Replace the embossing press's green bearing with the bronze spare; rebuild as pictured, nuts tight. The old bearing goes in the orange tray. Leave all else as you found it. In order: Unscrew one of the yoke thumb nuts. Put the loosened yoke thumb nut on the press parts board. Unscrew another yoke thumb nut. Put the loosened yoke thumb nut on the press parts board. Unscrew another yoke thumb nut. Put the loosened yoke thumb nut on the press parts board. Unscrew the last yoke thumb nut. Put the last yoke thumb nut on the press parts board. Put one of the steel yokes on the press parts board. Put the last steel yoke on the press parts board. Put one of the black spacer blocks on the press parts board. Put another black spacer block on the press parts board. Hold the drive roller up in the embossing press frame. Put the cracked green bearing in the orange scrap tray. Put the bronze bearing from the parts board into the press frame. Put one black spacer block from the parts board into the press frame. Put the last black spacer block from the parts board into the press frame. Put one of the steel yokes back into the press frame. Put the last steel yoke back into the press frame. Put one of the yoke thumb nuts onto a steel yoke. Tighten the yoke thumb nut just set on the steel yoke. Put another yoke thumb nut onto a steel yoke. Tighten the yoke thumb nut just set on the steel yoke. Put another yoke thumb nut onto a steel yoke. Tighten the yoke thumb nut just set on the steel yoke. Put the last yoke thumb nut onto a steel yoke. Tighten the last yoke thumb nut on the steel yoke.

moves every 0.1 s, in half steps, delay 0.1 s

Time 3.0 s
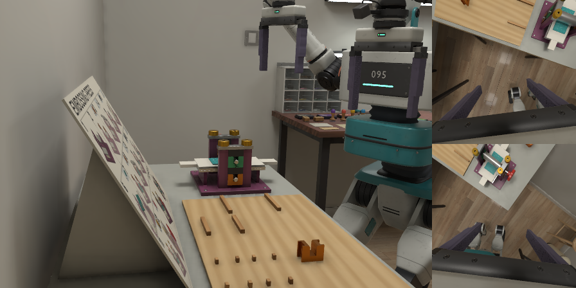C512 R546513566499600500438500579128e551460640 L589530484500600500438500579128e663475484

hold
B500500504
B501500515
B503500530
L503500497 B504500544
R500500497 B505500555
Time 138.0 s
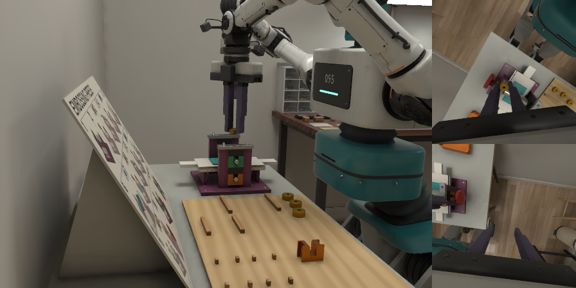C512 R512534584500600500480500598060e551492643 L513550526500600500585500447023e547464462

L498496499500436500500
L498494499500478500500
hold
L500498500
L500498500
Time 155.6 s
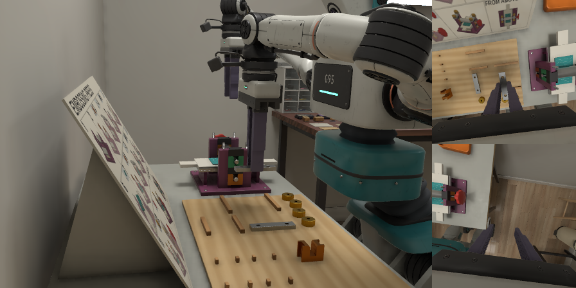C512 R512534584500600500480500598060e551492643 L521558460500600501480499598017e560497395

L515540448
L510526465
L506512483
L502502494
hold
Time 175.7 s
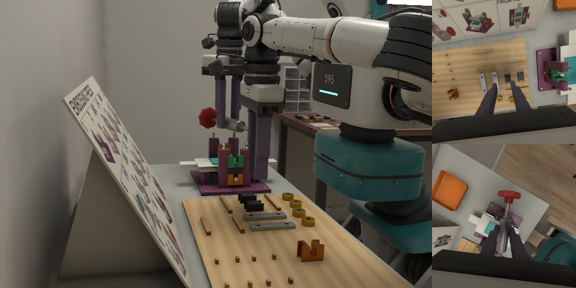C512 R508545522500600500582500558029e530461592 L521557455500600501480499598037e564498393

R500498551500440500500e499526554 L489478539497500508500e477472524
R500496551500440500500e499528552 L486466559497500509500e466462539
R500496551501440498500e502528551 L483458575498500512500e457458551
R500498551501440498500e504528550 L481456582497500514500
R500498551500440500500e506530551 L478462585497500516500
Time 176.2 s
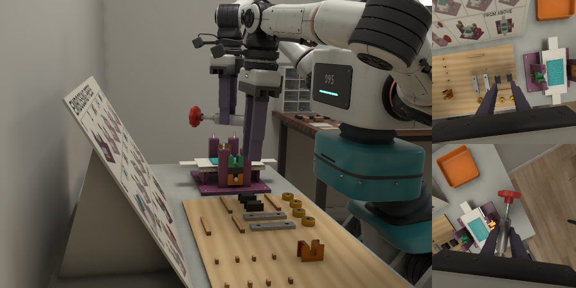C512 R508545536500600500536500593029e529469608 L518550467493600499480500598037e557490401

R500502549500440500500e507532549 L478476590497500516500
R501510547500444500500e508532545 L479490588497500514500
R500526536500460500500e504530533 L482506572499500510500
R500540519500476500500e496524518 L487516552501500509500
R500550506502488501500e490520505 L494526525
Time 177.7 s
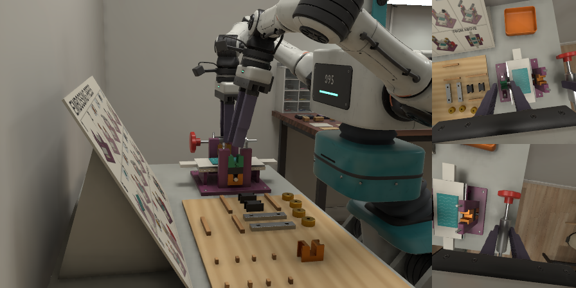C512 R508563550500600500480500598029e528483621 L512552494478597496480500598037e542483423

L501534498
L500528500
L500522500
L500514500
hold
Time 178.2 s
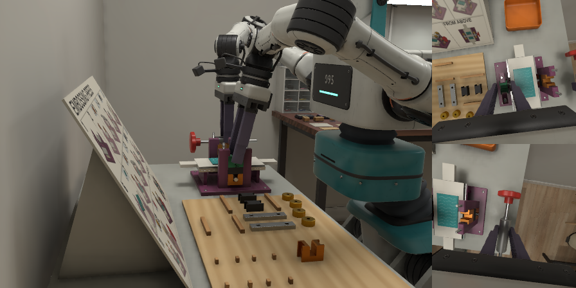C512 R508563550500600500480500598029e528483621 L512561494478597496480500598037e540487423

hold
L500498500500500500462
hold
hold
hold
hold
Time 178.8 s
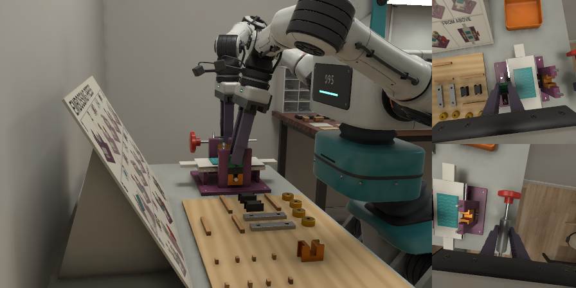C512 R508563550500600500480500598029e528483621 L512561494478597496480500598020e540487423

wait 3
L500480500
L500460500
L500448500
L500446500
L497446501
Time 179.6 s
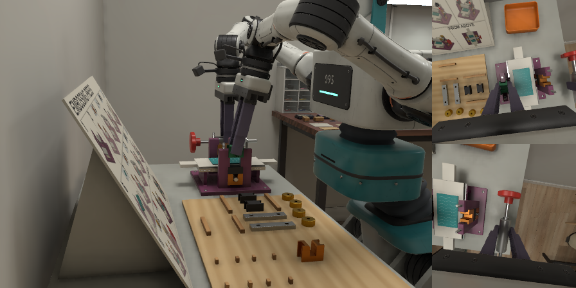C512 R508563550500600500480500598029e528483621 L512554494478597496480500598020e542485423

L492450504e509474510
L467468510
L439488519
L418500525
L408506528499500502500
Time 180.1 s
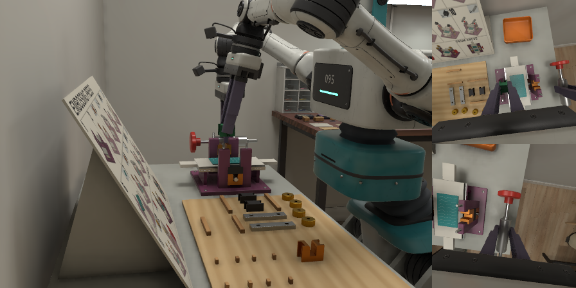C512 R508563550500600500480500598029e528483621 L504544496479598496480500598020e541481428

L404516527
L406524523
L409534518
L413544515
L413548515
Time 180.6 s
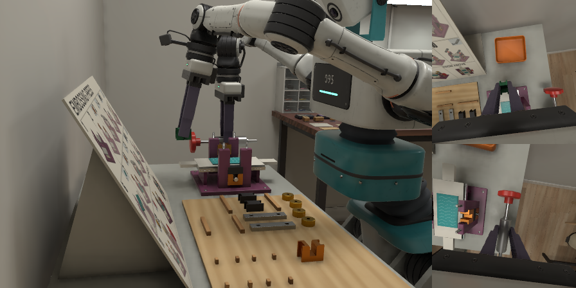C512 R508563550500600500480500598029e528483621 L479549503479598495480501598020e533488443

L413548515
L417546514
L422542512
L440534509
L459522507
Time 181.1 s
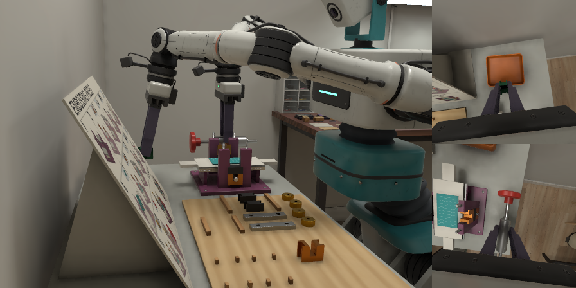C512 R508563550500600500480500598029e528483621 L456562507479598496480500598020e527500462

L480510504
L494502500
hold
hold
L500516500
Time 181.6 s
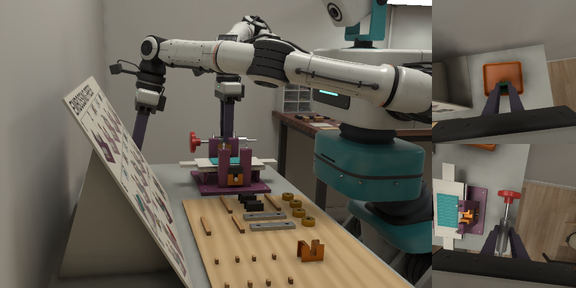C512 R508563550500600500480500598029e528483621 L451565508478597495480500598020e527504469

L500534500
L500540500
L500532500
L502524501
L500516500500500500514
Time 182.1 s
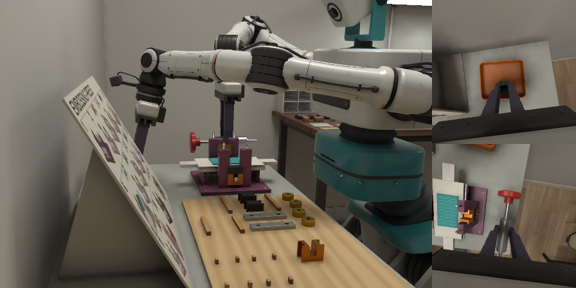C512 R508563550500600500480500598029e528483621 L451573508478597495480500598020e527508468

L501508498
hold
hold
hold
hold
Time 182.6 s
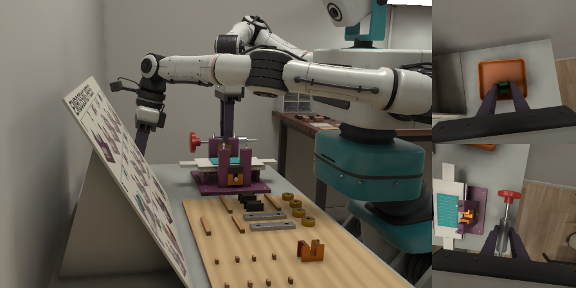C512 R508563550500600500480500598029e528483621 L451575508478597495480500598034e527509467

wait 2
L500480500
L502460501
L513448500
L527446496501500498504
L548444489
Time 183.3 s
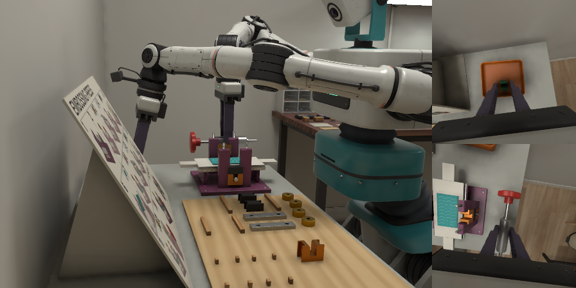C512 R508563550500600500480500598029e528483621 L452568508478597495480500598034e527505467

L568442487501500496500
L577440486502500494500e515446436
L579440485
L581444479500500494500
L582452471501500492500
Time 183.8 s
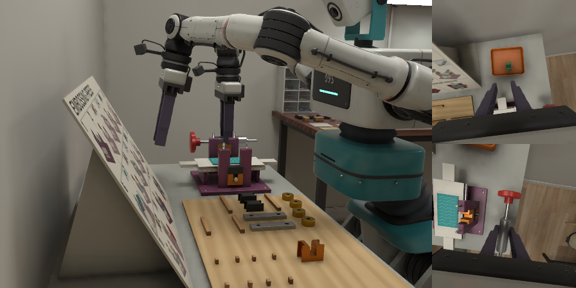C512 R508563550500600500480500598029e528483621 L469552505480598496480500598038e530491449

L577470452
L574486436502500494500
L572496429503500492500
L571498427501498492500
L569500426500498494500
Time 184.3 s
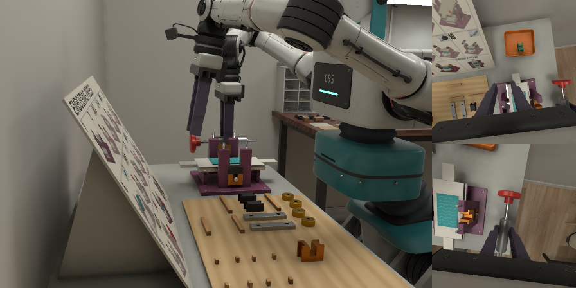C512 R508563550500600500480500598029e528483621 L490544491484599498480499598038e539486428

L567502426500500494500e548504426
L562510422501500492500e555508426
L555518417501500492500
L550524414500500494500
L547526412500500494500
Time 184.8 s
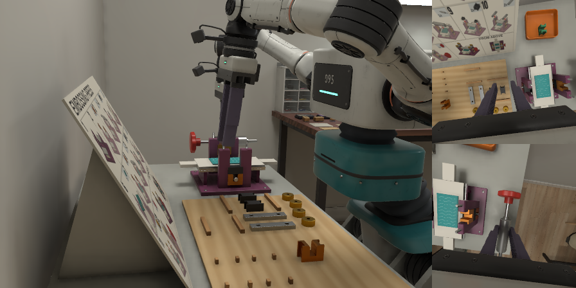C512 R508563550500600500480500598029e528483621 L507546469489599498480499598038e553488406

L544528414500500494500
L544528414500500494500
L544528414500500494500e575530452
L544526414
L544526414499500496500
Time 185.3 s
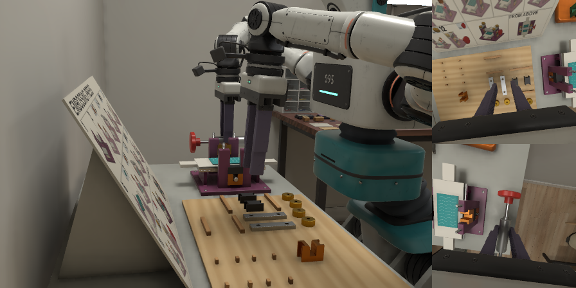C512 R508563550500600500480500598029e528483621 L520554445493600499480499598038e572498389

L546526414500498494500
L544526414500498494500
L543526415499500496500
L542526419499500496500
L540524427499500496500
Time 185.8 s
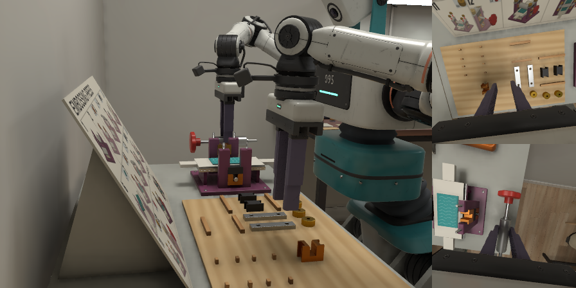C512 R508563550500600500480500598029e528483621 L532561421497600500479499598038e595509380

L530518443
L520512460499500497500
L509506480
hold
hold
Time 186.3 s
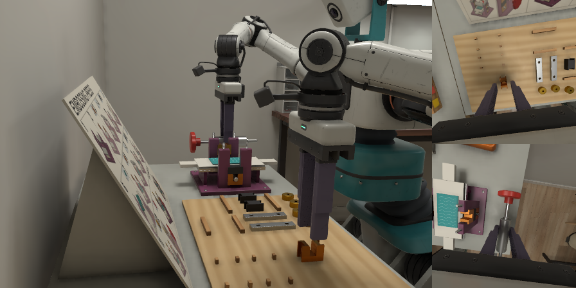C512 R508563550500600500480500598029e528483621 L539566407500600501480499598038e607514380

hold
L500514500
L500528500
L500532500500502500500
L500528500
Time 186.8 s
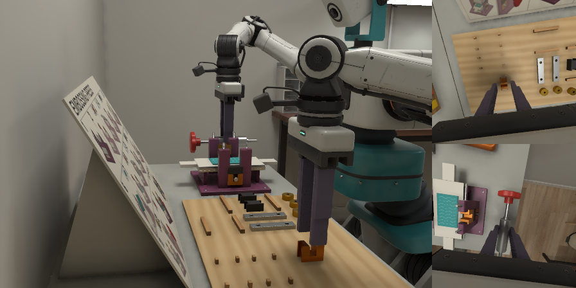C512 R508563550500600500480500598029e528483621 L539569407500600500479500598038e607515380

L500524500
L500518500
L502510501
hold
L500500500
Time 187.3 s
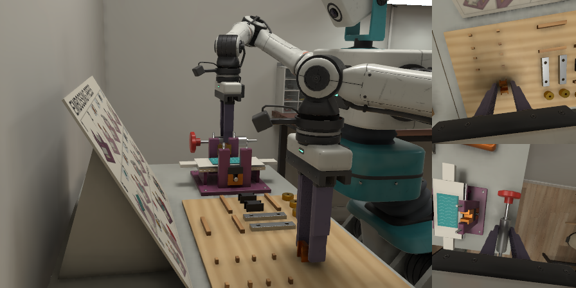C512 R508563550500600500480500598029e528483621 L539574407500600500480500598038e608516380

L500500500500500500462
hold
hold
hold
hold
hold
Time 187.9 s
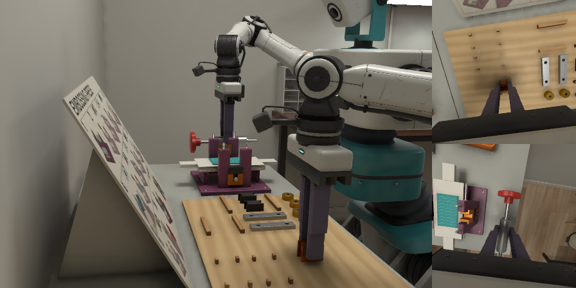C512 R508563550500600500480500598029e528483621 L539574407500600500480500598020e608516380

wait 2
L500478500
L499456502
L496448511
L492452525
L482460553e455470502
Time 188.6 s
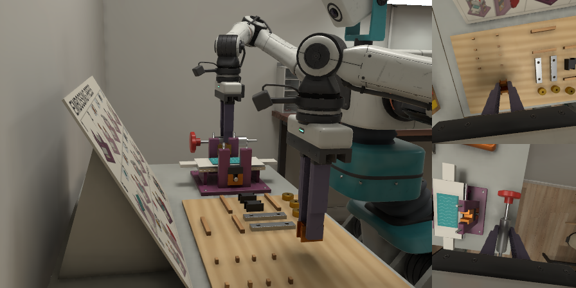C512 R508563550500600500480500598029e528483621 L538566409500600500480500598020e606515380

L475470580
L471472593
L471472598
L471472598
L469472597
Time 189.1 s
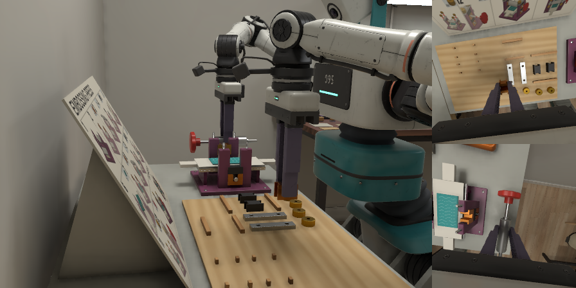C512 R508563550500600500480500598029e528483621 L531557432500600499480501598020e588505382

L469472599e414456541
L469472597e418454548
L469470597e423458554
L469472597e426462562
L469472597e431464567
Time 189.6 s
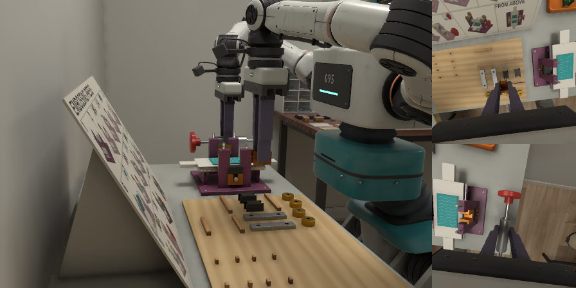C512 R508563550500600500480500598029e528483621 L523549460501600500480501598020e564493395

L469472597e437466574
L471480598e440472577
L470490595e446480579
L473502586
L479510569
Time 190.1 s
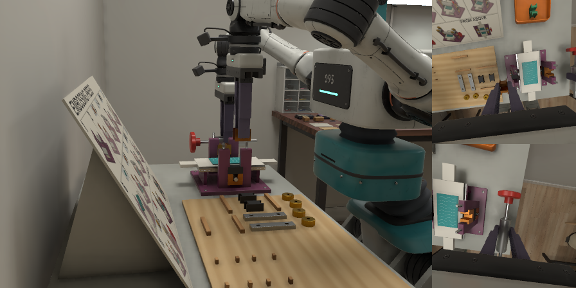C512 R508563550500600500480500598029e528483621 L514544487501600499480501598020e546484416

L488520540
L496528513
L498520499
L501508498
hold
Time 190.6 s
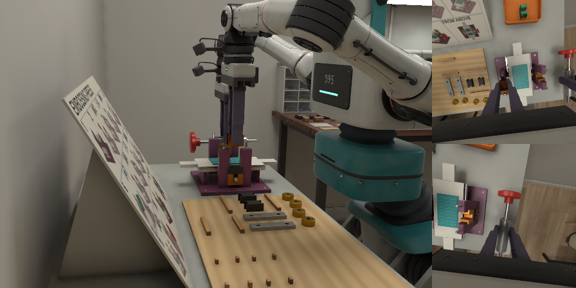C512 R508563550500600500480500598029e528483621 L512549494500600500480500598020e540486424

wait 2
L500502500
L500508500
L500512500
L500510500
L500508500
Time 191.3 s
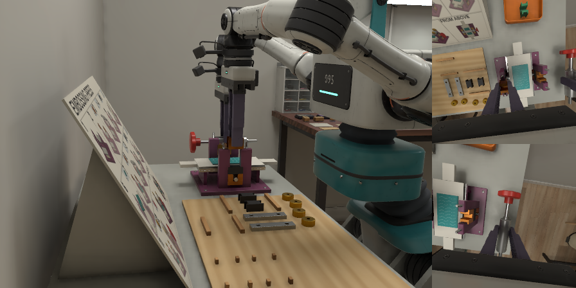C512 R508563550500600500480500598029e528483621 L512551494500600500480500598020e540487424

L502510501
L502510501
L500510500
L500510500
L500510500
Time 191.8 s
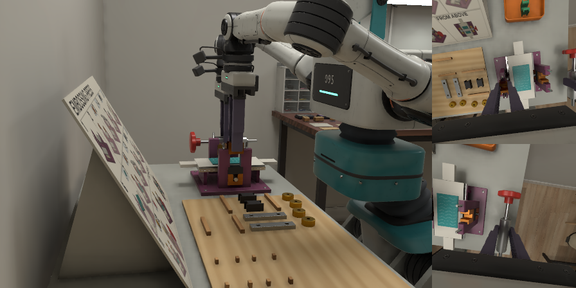C512 R508563550500600500480500598029e528483621 L512554494500600500480500598020e539488424

L500510500
L500510500
L502510501
L502510501
L500510500
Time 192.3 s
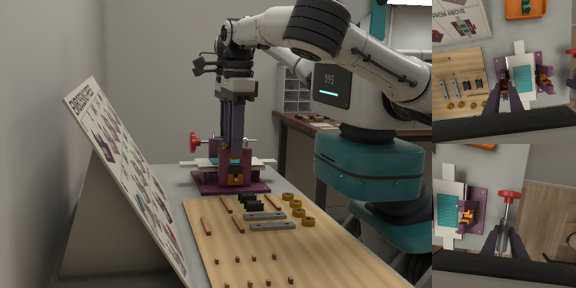C512 R508563550500600500480500598029e528483621 L512557494500600500480500598020e539489424

L500510500
L500510500
L500508500e502494501
L500508500e502494501
L500510500e498504499
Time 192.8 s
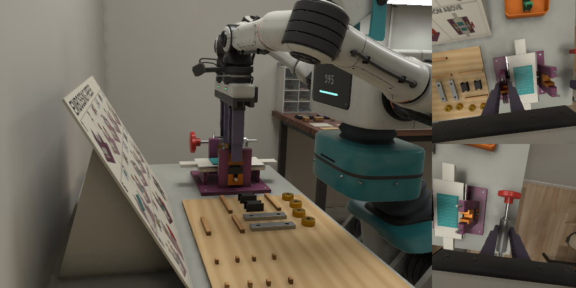C512 R508563550500600500480500598029e528483621 L512560494500600500480500598020e539490424

L501508498
hold
hold
L502500501500500500518
hold
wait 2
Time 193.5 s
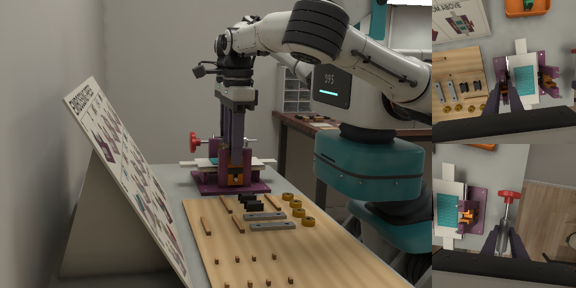C512 R508563550500600500480500598029e528483621 L512561494500600500480500598020e538491423

hold
hold
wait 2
L500480500
L500460500
L500450500
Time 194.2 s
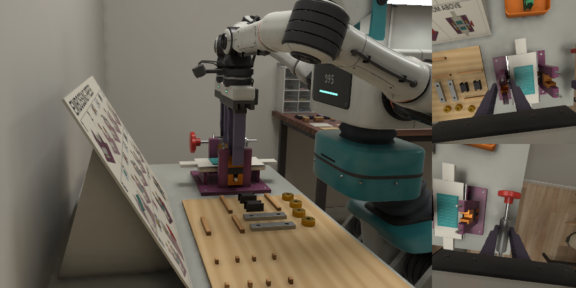C512 R508563550500600500480500598029e528483621 L512560494500600500480500598038e539490423

R502492501 L500446500
R502474501 L501446496
R501454498 L504450489
R501444498 L508468463
R499442497500502500500 L515488436e534498448
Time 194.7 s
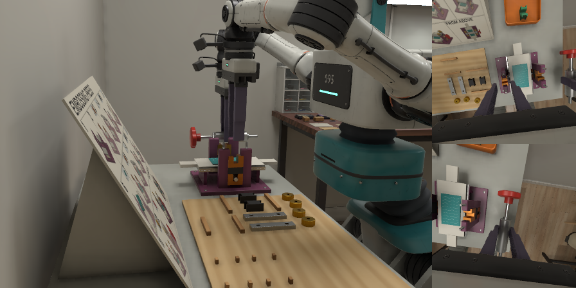C512 R508559550500600500480500598029e529482622 L513546493500600500480500598038e541485423

R500444487500514500500 L521512418e542512432
R500450475500530500500 L522532415e543526428
R501468460500544500500e498462461 L520554422e539536435
R501484452501556498500e495462452 L517568432e536540444
R500494449500562500500e495464447 L515570437
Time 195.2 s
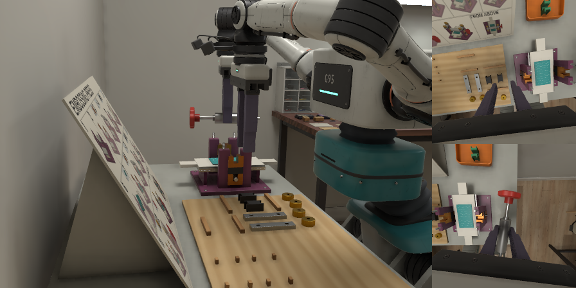C512 R508546545500600500501500600029e531474616 L517551472500600501480499598038e552489405

R501496448500562500500e495468447 L515564444
R501496448500562500500e497470446 L512550458
R501496448500562500500e500472445 L508534471
R501496448499562502500e501472446 L504516487
R501496448499562502500e504472444
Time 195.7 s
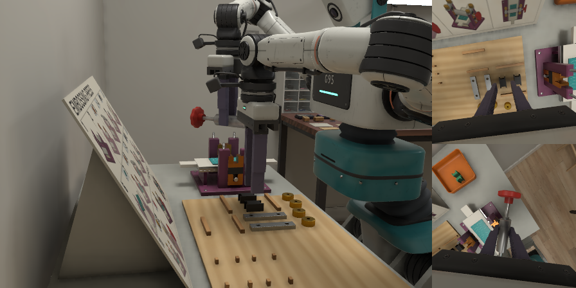C512 R508546530501600500558499582029e529465601 L521566459500600501480500598038e560499395

R500496449500560500500e507476443
R501496448500560500500e508478444
R502502450500560500500e508482444
R503510454499554502500e508486450
R501524471497534501500e501496466
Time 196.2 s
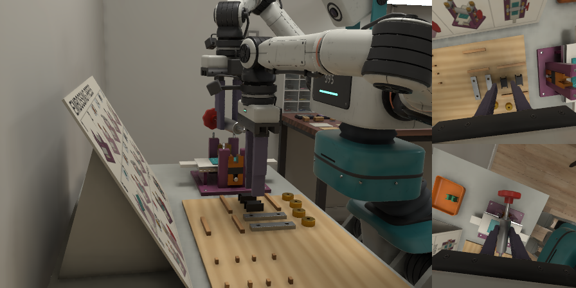C512 R508546516501600501594499535029e530459584 L521567459500600500480500598038e561499395

R499536489498514499500e493504483
R500540500
R500532500
R500516500
hold
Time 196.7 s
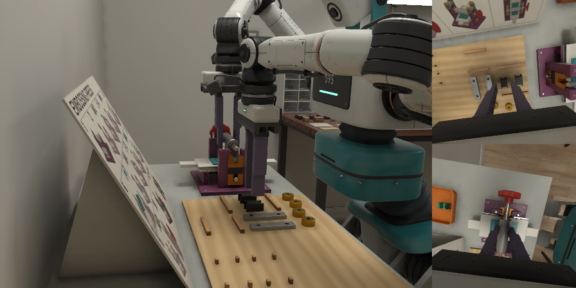C512 R508556512501600500598499520029e528460579 L521567459500600500480500598038e561499395

hold
hold
R502498501
R502504501
R500508500
R500508500
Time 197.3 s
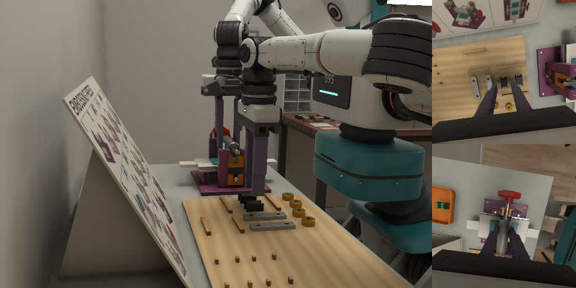C512 R509557512501600500598500520029e528460578 L521567459500600500480500598038e561499395

R500506500
R500506500
R500506500
R500506500
R503506499
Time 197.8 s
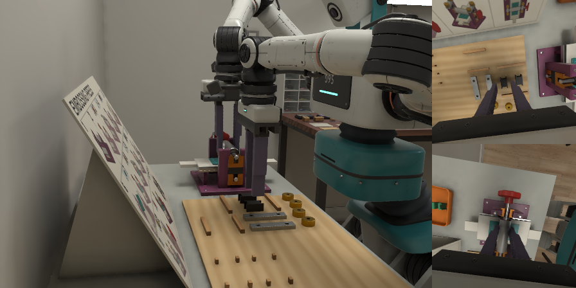C512 R508560512501600500598499520029e527461578 L521567459500600500480500598038e561499395

R503506499
R500506500
hold
hold
R500500500499500502521
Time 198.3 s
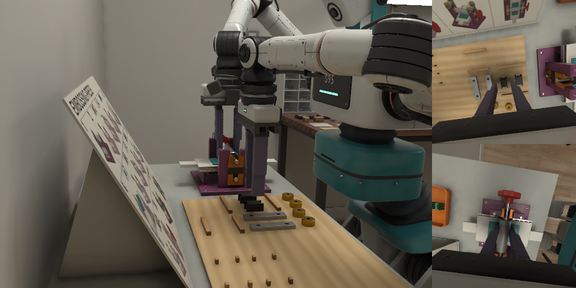C512 R509563512501600500598499520029e526462577 L521567459500600500480500598038e561499395

hold
R500500500500500500500
hold
hold
hold
